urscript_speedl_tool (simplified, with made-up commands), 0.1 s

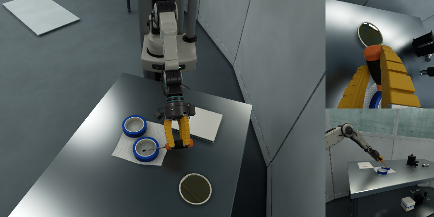R 53 714 486, 9 51 -86, -39 -77 -50, 38. Camera 1560, -1 73 68, 100 1 0

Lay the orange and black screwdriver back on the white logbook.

speedl(in_tool([0.048, 0.059, -0.055, 0.17, -0.03, -0.11]), a=5)
rq_move(183)
